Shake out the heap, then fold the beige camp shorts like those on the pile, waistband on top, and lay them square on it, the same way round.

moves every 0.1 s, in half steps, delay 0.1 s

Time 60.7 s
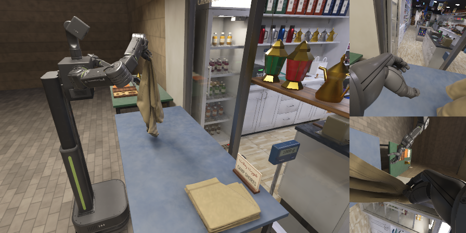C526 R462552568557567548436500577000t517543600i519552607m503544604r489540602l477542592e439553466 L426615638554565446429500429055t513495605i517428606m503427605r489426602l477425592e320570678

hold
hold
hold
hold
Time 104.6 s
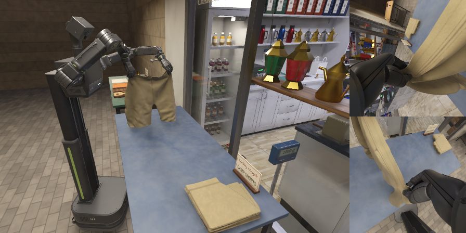C526 R418589613479587544567546442000t517543601i519552607m503543604r489540602l477542592e408522534 L491590639541588522465493594000t514458601i519448606m505452605r489458603l477456592e398555679

R501528482 L501526482
R506536468e531530476 L506536468
R512544453e538538464 L512546453
R517552439e549554448 L517552439
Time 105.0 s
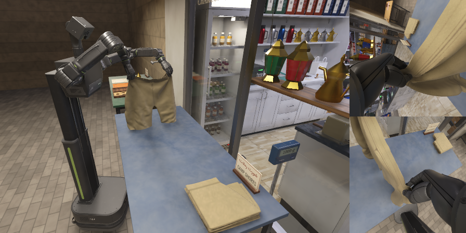C526 R419594611479587544567546442000t517543601i519552607m503543604r489540602l477542592e411525532 L492594638541588522465492594000t514458601i519448606m505452605r489458603l477456592e399556678

R523560429e549556440 L523558429e542504468
R524564421e551566431 L524562423e548504462
R524566419e541556430 L524564419
R522566419e525534437 L522564419
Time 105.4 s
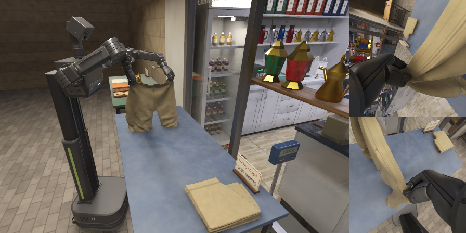C526 R423602602479587545567546442000t517543601i519552607m503543604r489540602l477542592e418533523 L495603628541588523465492594000t514458601i519448606m505452605r489458603l477456592e405557674

R522564423e511514445 L522562421
R520558427e508510450 L520558427
R521556431e508516452 L519556431
R521554431e510524451 L519554433
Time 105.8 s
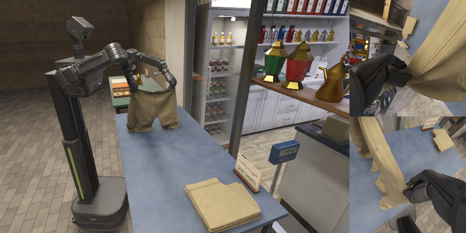C526 R427613590479587545567546442000t517543601i519552607m503543604r489540602l477542592e422537514 L500613616541588523465492593000t514458601i519448606m505452605r489458602l477456592e413559667

R521554433e510526451 L519552433
R519554433e508526452 L519552433
R519554433e508530452 L519552433
R519554433e507540446 L519552433
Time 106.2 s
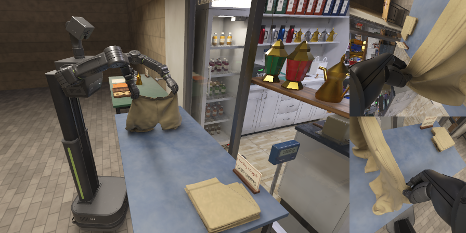C526 R430620581479587544567546442000t517543601i519552607m503543604r489540602l477542592e423540506 L503621607541588523465492593000t514458601i519448606m505452605r489458602l477456592e419561659

R519552433 L519552433
R519552433 L519552433500500498500
R519552433 L519552433
R519552433 L519550433
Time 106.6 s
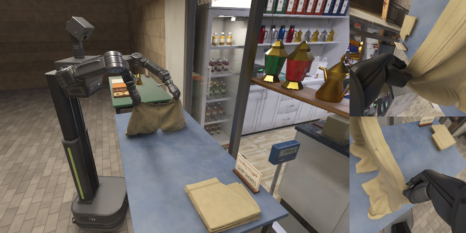C526 R433629571479587545567546442000t517543601i519552607m503543604r489540602l477542592e424546497 L506629597541588522465492594000t514458601i519448606m505452605r489458602l477456592e425566650

R519552433 L519552433
R519552433 L519550433
R521552433e493544448 L519550433
R521552433e491552444 L519550433
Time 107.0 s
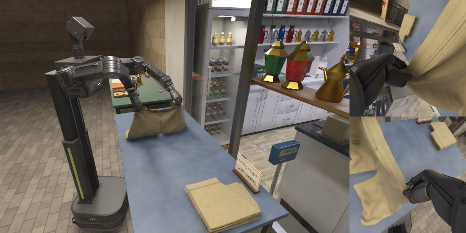C526 R437638559479587544567546442000t517543601i519552607m503543604r489540602l477542592e423551489 L510639586541588522465492593000t514458601i519448606m505452605r489458602l477456592e430572640

R519548437e489550448 L517548437
R512536451 L512534453
hold
hold
